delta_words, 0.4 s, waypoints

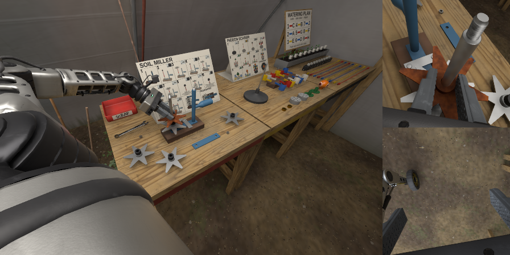R 489 208 -368, 0 100 0, 74 0 -68, 110. L -85 378 489, 76 65 -8, -10 0 -99, 25. Base. Head 43 43. Camera 1299, 0 68 73, 100 0 0

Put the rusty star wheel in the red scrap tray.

R right 0 L left 9 up 146 away 4 ccw 5 close 25 B500500500 E500500
